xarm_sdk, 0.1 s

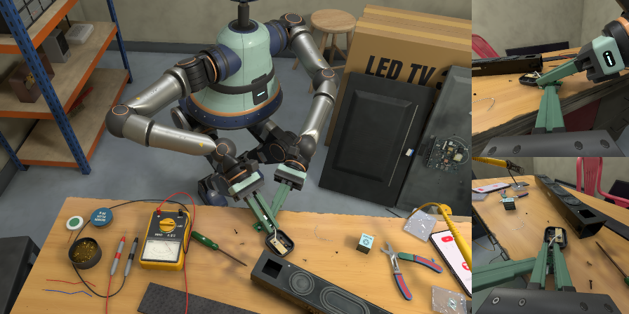R 570 -370 750, 87 -4 -49, -5 -100 0, 11. L 540 -334 742, 37 -91 -19, -93 -37 0, 0. Camera 868 -744 1521, -51 44 -74, 65 76 0
right.set_servo_cartesian([570.0, -369.6, 749.7, 179.7, -60.7, -2.6])
right.set_gripper_position(112)
left.set_servo_cartesian([540.1, -333.9, 742.0, 178.6, -79.1, -66.6])
left.set_gripper_position(0)

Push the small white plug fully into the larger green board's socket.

right.set_servo_cartesian([570.0, -369.6, 747.8, 179.8, -60.3, -2.7])
right.set_gripper_position(0)
left.set_servo_cartesian([540.1, -333.9, 736.1, 178.1, -78.6, -66.2])
left.set_gripper_position(14)
